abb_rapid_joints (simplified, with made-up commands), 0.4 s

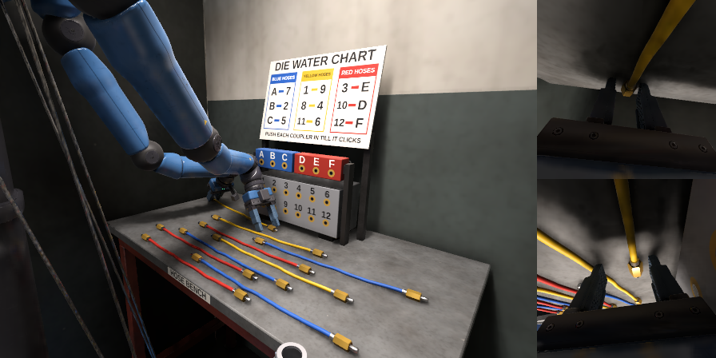R joints -34 38 39 -26 -96 125, 542 -21 18, 0 -53 -85, 100 0 0, 59. L joints 1 21 62 -45 -85 94, 556 384 19, -1 71 -70, -100 -1 0, 30. Torso joints 769. Base. Camera -17 -731 384, 60 76 -22, 79 -62 1
T_ROB_R: MoveAbsJ [-34.1,38.4,39.3,-26.2,-96.0,125.3], v10, fine, tool0;
T_ROB_R: g_MoveTo 59.5;
T_ROB_L: MoveAbsJ [1.3,21.3,62.3,-45.4,-85.1,94.3], v10, fine, tool0;
T_ROB_L: g_MoveTo 30.5;
Set_torso [769.5];
Set_base [0.0,0.0,0.0];

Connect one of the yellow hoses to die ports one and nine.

T_ROB_R: MoveAbsJ [-34.1,38.0,40.1,-26.2,-96.4,125.2], v10, fine, tool0;
T_ROB_R: g_MoveTo 19.5;
T_ROB_L: MoveAbsJ [1.3,21.2,62.5,-45.4,-85.2,94.2], v10, fine, tool0;
T_ROB_L: g_MoveTo 0.5;
Set_base [0.1,0.0,0.0];
